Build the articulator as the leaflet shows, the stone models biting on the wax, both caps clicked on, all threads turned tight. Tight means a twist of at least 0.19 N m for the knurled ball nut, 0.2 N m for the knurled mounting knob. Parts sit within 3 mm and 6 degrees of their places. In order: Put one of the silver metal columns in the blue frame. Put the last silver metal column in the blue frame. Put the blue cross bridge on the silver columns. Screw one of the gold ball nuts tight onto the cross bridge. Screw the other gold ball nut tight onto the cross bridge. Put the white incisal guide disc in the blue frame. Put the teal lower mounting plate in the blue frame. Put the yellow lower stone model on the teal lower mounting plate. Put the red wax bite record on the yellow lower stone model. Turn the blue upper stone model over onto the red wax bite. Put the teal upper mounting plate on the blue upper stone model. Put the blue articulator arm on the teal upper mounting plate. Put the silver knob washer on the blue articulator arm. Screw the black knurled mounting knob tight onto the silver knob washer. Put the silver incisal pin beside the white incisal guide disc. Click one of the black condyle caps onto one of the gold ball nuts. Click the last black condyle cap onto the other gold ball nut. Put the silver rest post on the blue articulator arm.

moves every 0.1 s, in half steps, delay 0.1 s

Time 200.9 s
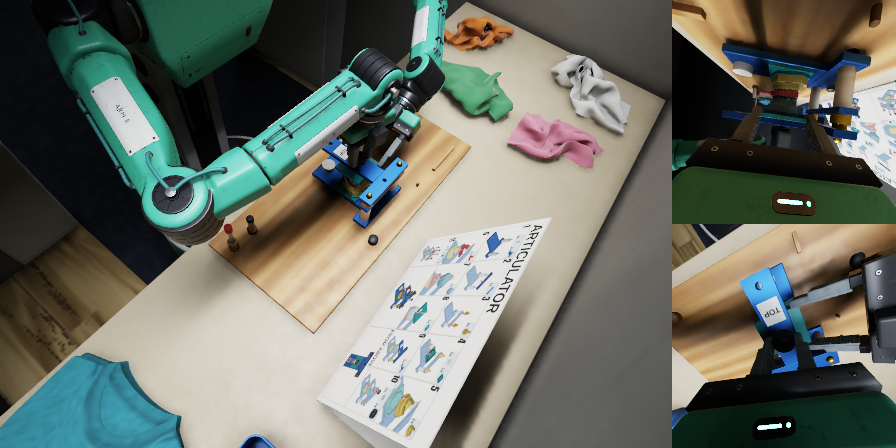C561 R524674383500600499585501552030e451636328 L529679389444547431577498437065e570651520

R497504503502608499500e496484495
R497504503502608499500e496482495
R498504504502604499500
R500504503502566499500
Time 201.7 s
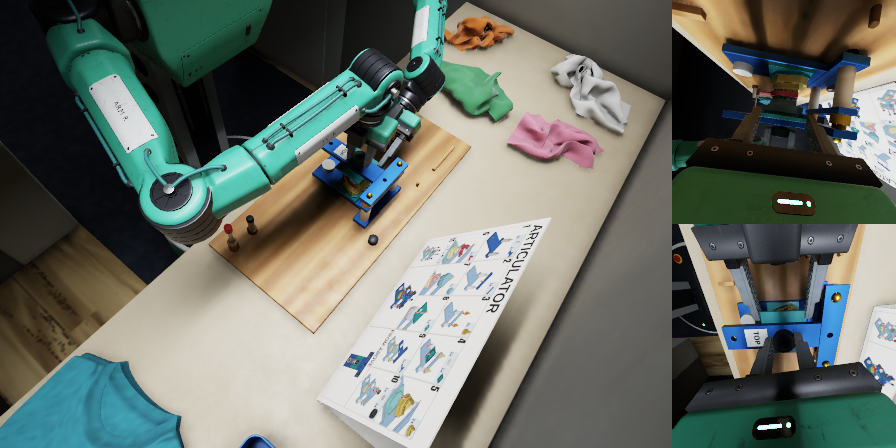C561 R524674383499600500585500447030e451634328 L529679389444546431577499437065e570651520

R498502501500500497510
R498502501500500497508
hold
R498502501
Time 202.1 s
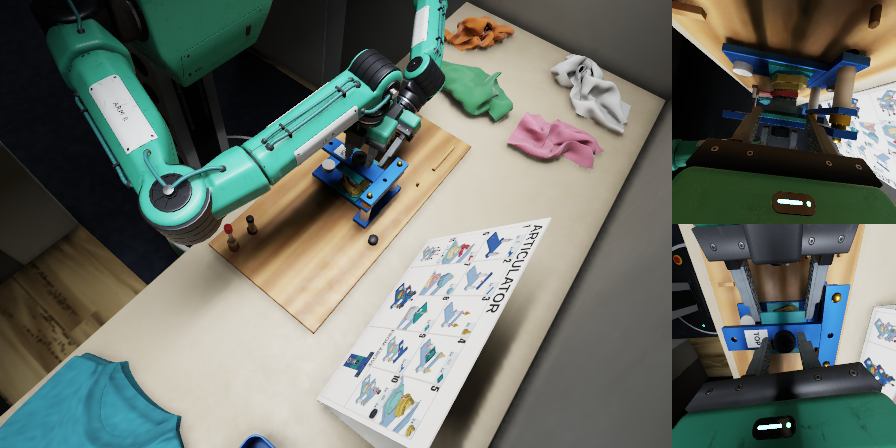C561 R524674383500600500585500447038e451634328 L529679389444547431578499437065e570650520

R498502501500492500500
R498500501500456500500
R497500500500418500500e503490500
R497500500499400498500
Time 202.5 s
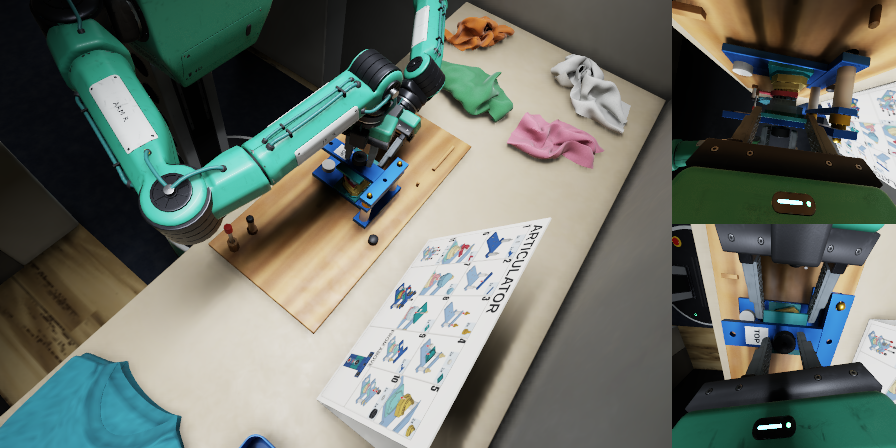C561 R524674384500600500594500467038e451634328 L529679389444547431578499437065e570650520

R497502500499394498500
R497500500500394500500e503486500
R497500500498394501500
R498500501499394498500
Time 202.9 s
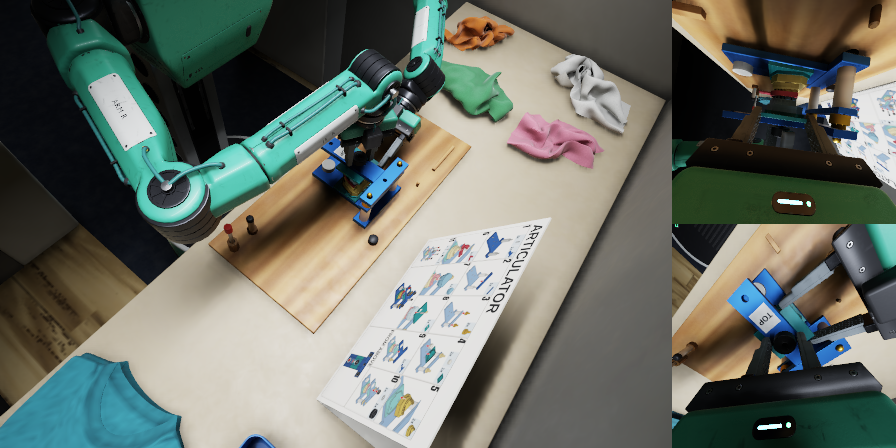C561 R524674383500600500590500543038e451632327 L529679389445546431578499437065e570651520

R497502503500394500500
R497502500500396500500
R497502500500394500500e499490498
R498502501500394500500
